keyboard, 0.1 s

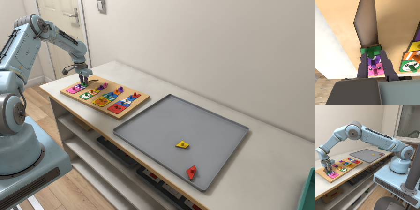R -426 591 1130, 0 100 0, 84 0 -54, 26. Base. Camera 637, 2 55 83, 100 -4 0

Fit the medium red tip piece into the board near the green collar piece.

> d10 r9 s11 e2
